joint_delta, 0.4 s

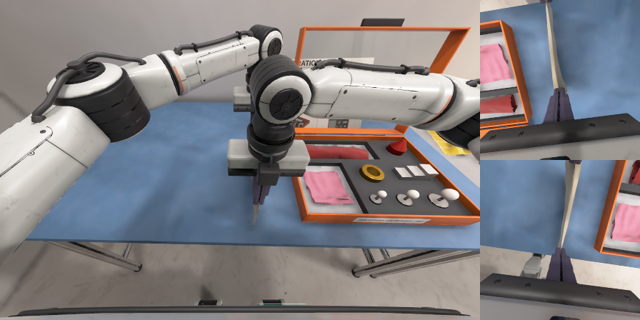R joints 94 23 -82 117 97 -96 96, 337 -44 128, 1 0 -100, -2 -100 0, 2. L joints 96 -7 -88 47 94 -95 -127, 543 -49 128, 0 0 -100, 1 100 0, 2. Torso joints 344. Base. Head 0 48. Camera 149 0 472, 67 0 -74, 0 -100 0

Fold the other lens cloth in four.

R505525510512514490489498 L507468505463497494490502 B500500500
